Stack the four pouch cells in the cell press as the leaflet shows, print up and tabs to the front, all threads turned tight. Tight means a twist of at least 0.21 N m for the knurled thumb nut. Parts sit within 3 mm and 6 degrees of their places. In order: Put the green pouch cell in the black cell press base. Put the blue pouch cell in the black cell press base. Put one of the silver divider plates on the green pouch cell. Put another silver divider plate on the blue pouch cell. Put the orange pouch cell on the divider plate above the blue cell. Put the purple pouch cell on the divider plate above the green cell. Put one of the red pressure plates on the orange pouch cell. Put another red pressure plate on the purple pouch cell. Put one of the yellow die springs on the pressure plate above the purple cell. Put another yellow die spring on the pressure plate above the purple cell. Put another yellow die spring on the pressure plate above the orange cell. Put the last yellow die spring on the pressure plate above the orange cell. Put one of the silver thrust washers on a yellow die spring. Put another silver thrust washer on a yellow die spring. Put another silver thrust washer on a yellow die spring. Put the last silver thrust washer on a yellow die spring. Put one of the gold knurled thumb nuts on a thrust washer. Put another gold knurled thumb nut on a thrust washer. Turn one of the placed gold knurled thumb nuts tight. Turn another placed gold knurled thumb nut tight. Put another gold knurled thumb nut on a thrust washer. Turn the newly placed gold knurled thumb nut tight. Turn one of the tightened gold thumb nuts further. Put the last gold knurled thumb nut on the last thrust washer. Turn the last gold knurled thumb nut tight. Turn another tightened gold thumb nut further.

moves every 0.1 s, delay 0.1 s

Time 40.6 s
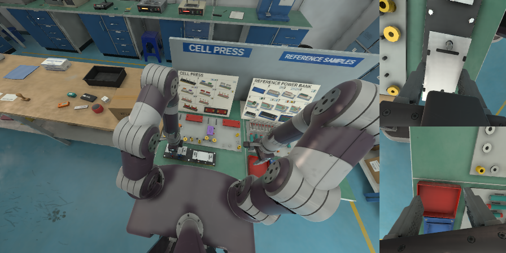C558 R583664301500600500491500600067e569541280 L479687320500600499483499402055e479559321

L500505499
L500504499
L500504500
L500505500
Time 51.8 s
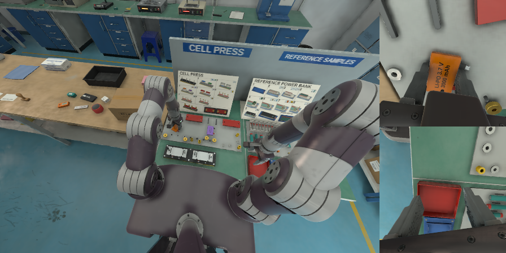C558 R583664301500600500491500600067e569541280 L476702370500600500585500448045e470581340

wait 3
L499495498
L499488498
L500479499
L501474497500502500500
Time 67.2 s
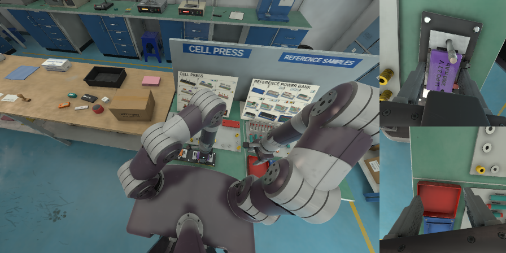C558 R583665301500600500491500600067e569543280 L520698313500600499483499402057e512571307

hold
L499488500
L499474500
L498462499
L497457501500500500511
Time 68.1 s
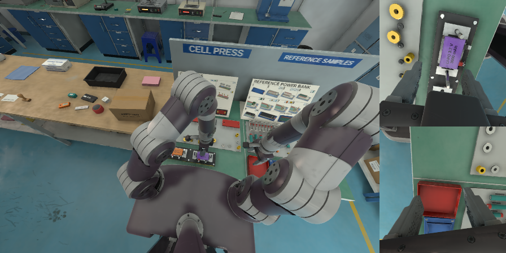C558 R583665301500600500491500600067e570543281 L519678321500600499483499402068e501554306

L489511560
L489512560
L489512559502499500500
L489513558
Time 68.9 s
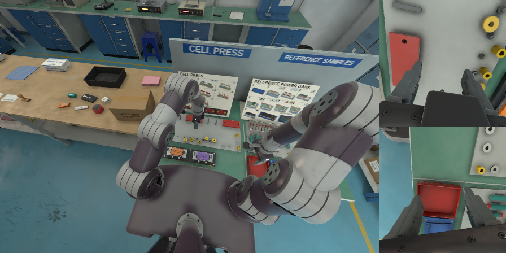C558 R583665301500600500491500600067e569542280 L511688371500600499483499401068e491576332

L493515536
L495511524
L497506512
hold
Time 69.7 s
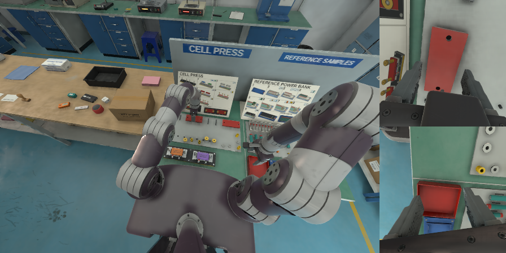C558 R583665301500600500491500600067e569542280 L508696388500600500483500401068e487592339

L500499500
hold
L500499499
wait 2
L500504499
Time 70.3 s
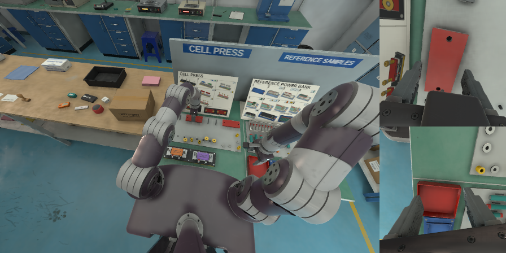C558 R583665301500600500491500600067e569542280 L508696388500600500483500401068e488592339

L500510498
L500512498
L500512499
L500508500
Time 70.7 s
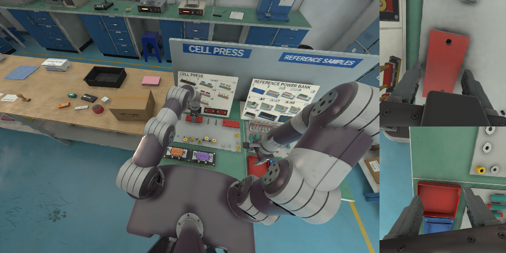C558 R583665301500600500491500600067e569542280 L509700388500600500483500401068e488595340

L499505499
hold
L499500499
hold
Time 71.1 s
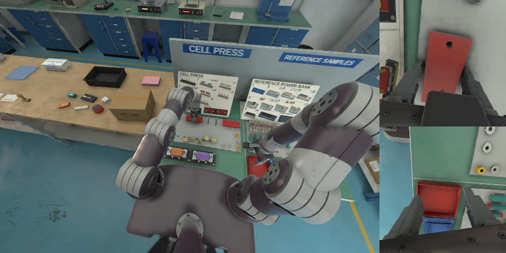C558 R583665301500600500491500600067e569542280 L509702388500600500483500401068e488598340

L499499499500500500483
hold
hold
L500499499500500499493
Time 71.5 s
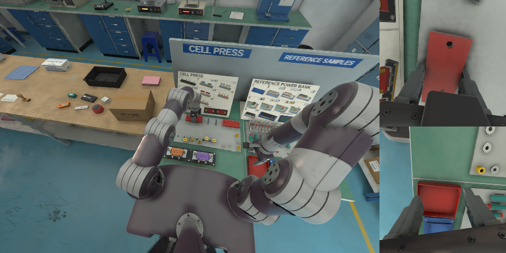C558 R583665301500600500491500600067e569542280 L509702388500600500483500401055e488598340

hold
L499499499500500500500
L499499499500500500504
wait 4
L499487499
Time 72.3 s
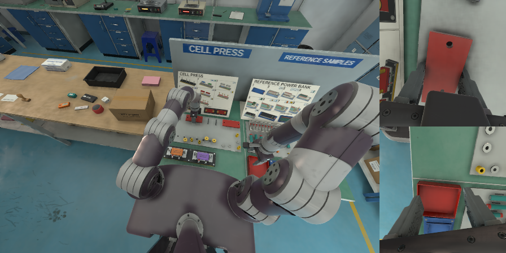C558 R583665301500600500491500600067e569542280 L509702388500600500483500401055e488598340

L498475498
L494464490
L488460479
L479466464
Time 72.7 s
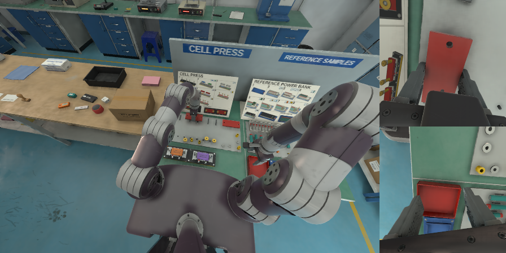C558 R583665301500600500491500600067e569542279 L508693386501600500483500401055e487588338

L472476451
L469484445
L467488443
L467489443
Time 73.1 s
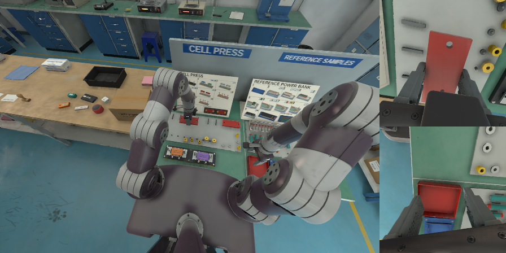C558 R583665301500600500491500600067e570542280 L497682368501600501483501401055e482567330

L467490443
L469494445
L471498450
L478501461
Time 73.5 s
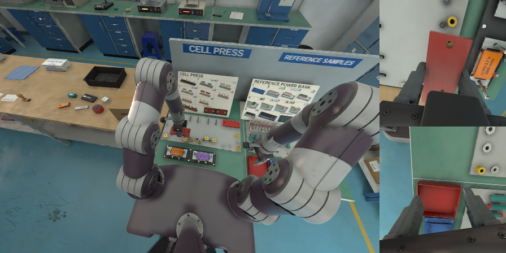C558 R583665301500600500491500600067e570543280 L483679344501600501483501401055e475555321

L485502473
L492501486
L497500495
hold
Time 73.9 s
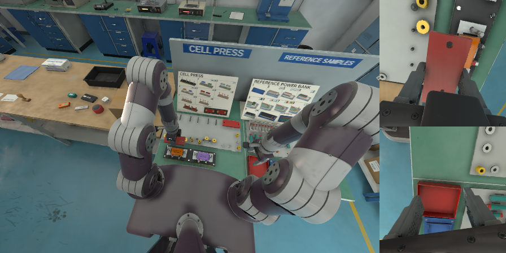C558 R583665301500600500491500600067e570543280 L476679333501600500483500401055e472553319

hold
L501500490
L503501481
Re500500499 L504501477500500501500e510500498
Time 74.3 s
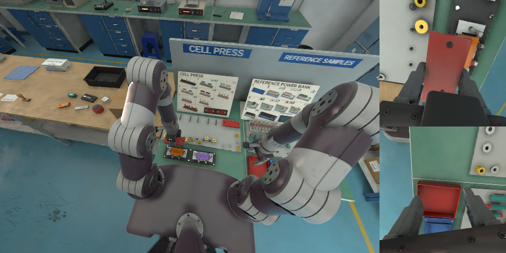C558 R583665301500600500491500600067e570543280 L477680331500600500483500401055e473553319

L504502477e511501498
L504504482
L502504487
L500502493
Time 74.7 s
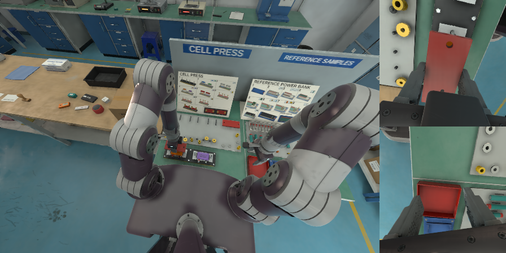C558 R583665301500600500491500600067e569543280 L478682322499600500483500401055e477554318

L500502497
hold
hold
hold
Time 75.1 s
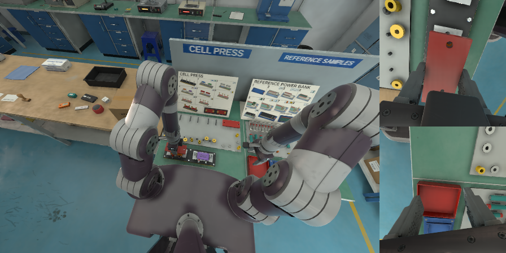C558 R583665301500600500491500600067e569543280 L479683320499600500483500401055e478555318

L499500499
L499502499
L500504499
L500505499
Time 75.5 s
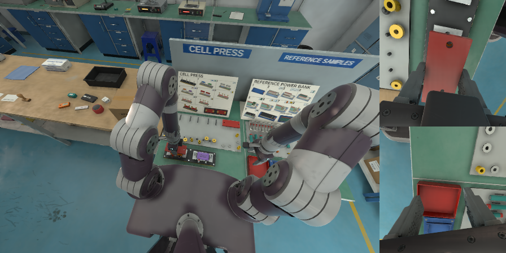C558 R583665301500600500491500600067e569543280 L478684320499600500483499401055e478556319

L500505499
L500504499
L499504499
L499504499
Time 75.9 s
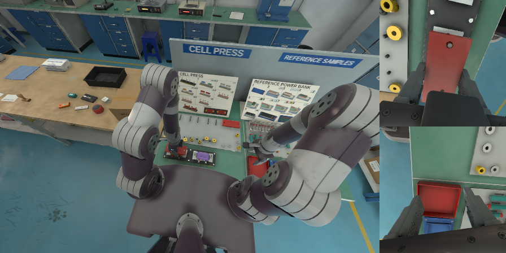C558 R583665301500600500491500600067e569543280 L479686320499600500483500401055e479559320

L499504499
L500504499
L500504499
L500504499
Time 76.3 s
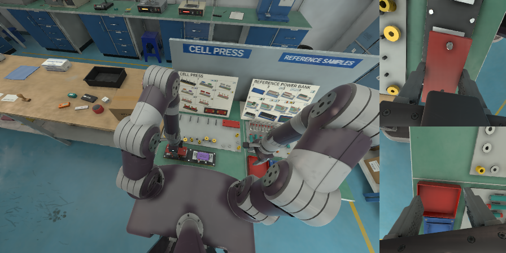C558 R583665301500600500491500600067e569543280 L479689320499600500483500401055e479561322

L499504499
L499504499
L499504499
L500505499
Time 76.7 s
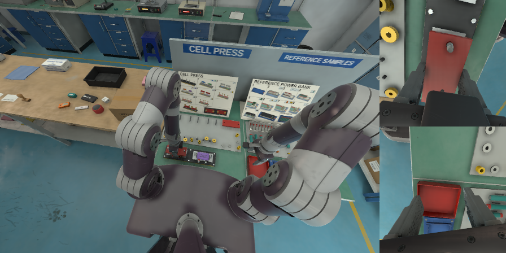C558 R583665301500600500491500600067e569543280 L479691320499600500483500401055e480563323

L500505499
L500504499
L499504500
L499504500
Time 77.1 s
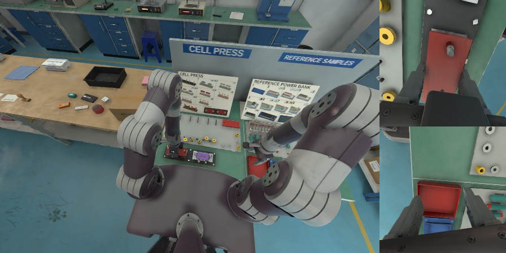C558 R583665301500600500491500600067e569543280 L479694320499600500483499401055e481566325

L499504499
L500504499
L500503499
hold
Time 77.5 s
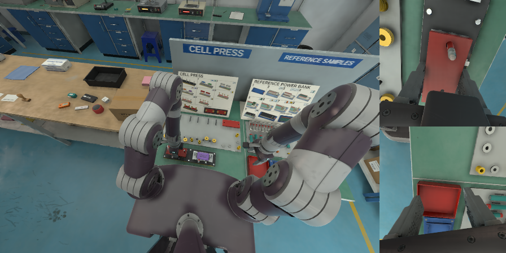C558 R583665301500600500491500600067e569543280 L479696320499600500483500401055e481569326

hold
L499500499500500500511
hold
hold
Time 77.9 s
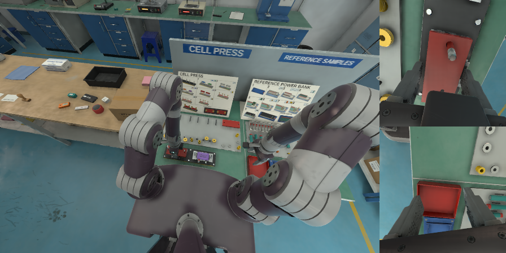C558 R583665301500600500491500600067e569543280 L479696320500600500483500401066e481569327

hold
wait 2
R498505513500501500500 L500489499
R497511529500502500500 L499477499
R496516543500503500500 L499466499
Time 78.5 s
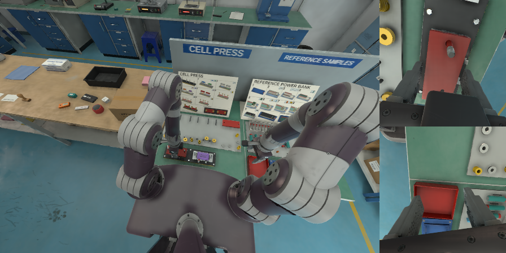C558 R583667305500600500492500600067e570544282 L479693320500600500483500401066e481567326

R495519553501505500500 L497459500499499500500
R494520558501506500500 L484461501499493500500
R494520559501507500500e499516521 L468467504500486500500e466469485
R494519555501506500500e497518512 L458475506500478500500e462477495
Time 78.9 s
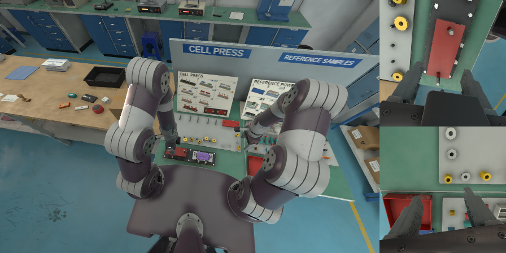C558 R581676328500600499499501600067e570554298 L474677321500600500490500400066e473551315

R494518551501506500500e497519510 L454481506500471500500e461483495
R495519552501506500500 L451483506500465500500e460487487
R496520556501506500500e500530542 L447482506500459500500e461491477
R496521557501506500500e499532542 L442481507500455500500e465492474
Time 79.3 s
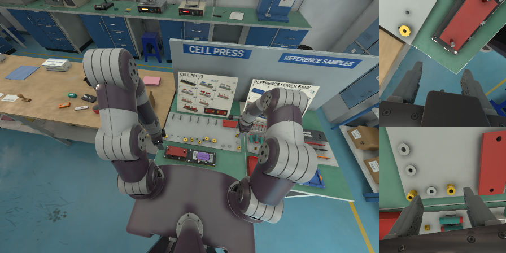C558 R579684352500600499509501600067e568569309 L455669324501600500535500407066e457543311

R495523553501506500500 L440481508500454501500e470494478
R496520545502504500500 L441487507499457502500e473499489
R497514532502502500500 L443497507499464502500e472506501
R499509519502501500500 L452505506500473501500e474510507
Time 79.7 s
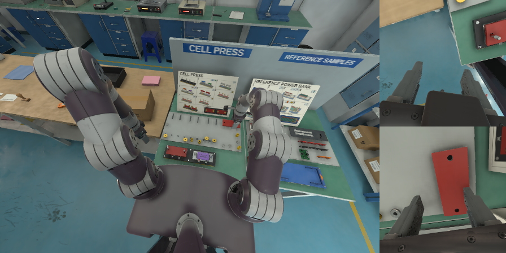C558 R578692372500600499516501599067e567585323 L430661328501600500585499447066e443539301

R500504508 L466508503500482501500
L480506501500491502500
L492503500
R501499499 L498500499500499501500
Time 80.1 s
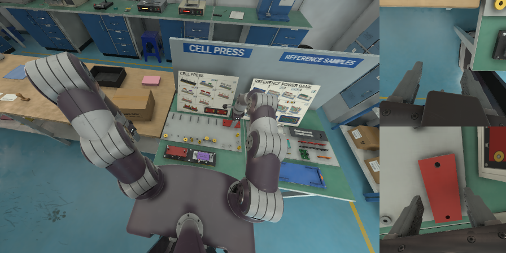C558 R578694376500600500516500599067e567590325 L417664330501600500594500467066e434543304

L500499499
hold
hold
hold
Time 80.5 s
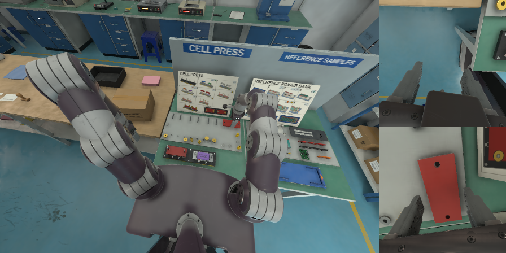C558 R577694376500600500516500599067e567590325 L417665330500600500595500468066e433544304

L501499499
hold
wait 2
R500505499
R500510499500501500500
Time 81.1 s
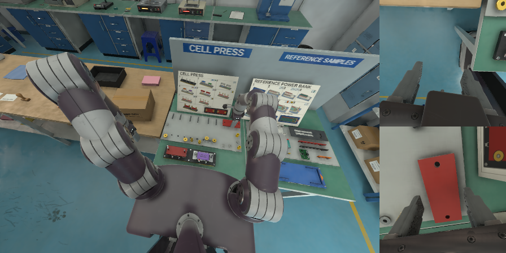C558 R577694376500600500516500599067e567590325 L417665330500600500595500468066e434544304

R500512499 L501499499
R501512500
R501509499
R500505499
